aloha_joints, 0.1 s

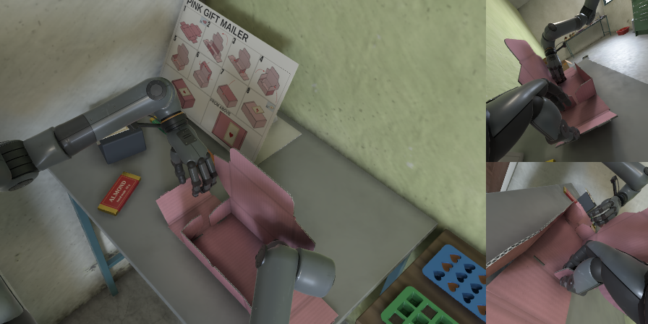R joints 23 44 -32 101 73 -63 -59, 558 -156 25, 23 -1 -97, 5 100 0, 0, tips 17 40 123, 24 53 125, 6 53 123, -13 53 121. L joints 32 28 -14 82 84 -92 -60, 557 136 73, -15 -22 -96, -3 98 -22, 46, tips 16 -13 124, 26 -75 125, 6 -76 124, -15 -76 121. Torso joints 668. Base. Camera 137 -507 1024, 44 48 -75, 74 -68 0
[0.551, 0.489, -0.248, 1.429, 1.469, -1.605, -1.045, 0.48, 0.016, -0.013, 0.124, 0.026, -0.075, 0.125, 0.006, -0.076, 0.124, -0.015, -0.076, 0.121, 0.403, 0.775, -0.552, 1.766, 1.265, -1.104, -1.027, 0.00, 0.017, 0.040, 0.123, 0.024, 0.053, 0.125, 0.006, 0.053, 0.123, -0.013, 0.053, 0.121, 0.668, 0.000, 0.000, 0.000]

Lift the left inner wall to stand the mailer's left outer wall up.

[0.575, 0.462, -0.264, 1.433, 1.467, -1.596, -1.008, 0.28, 0.018, -0.032, 0.121, 0.026, -0.076, 0.125, 0.006, -0.075, 0.125, -0.016, -0.076, 0.121, 0.409, 0.759, -0.565, 1.724, 1.271, -1.098, -1.049, 0.00, 0.021, 0.065, 0.111, 0.023, 0.036, 0.117, 0.006, 0.047, 0.120, -0.013, 0.050, 0.120, 0.667, 0.000, 0.000, -0.001]
